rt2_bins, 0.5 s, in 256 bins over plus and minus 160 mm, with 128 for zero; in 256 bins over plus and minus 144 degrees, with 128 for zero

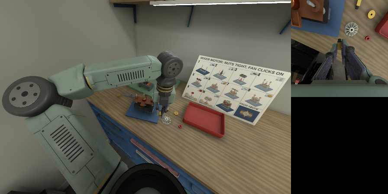R 549 -53 971, 0 1 -100, -4 -100 -1, 11. Base. Head 3 42. Camera 239 4 1349, 74 4 -67, 5 -100 0

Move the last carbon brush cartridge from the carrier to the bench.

0 95 82 76 128 128 134 255 128 128 128 128 128
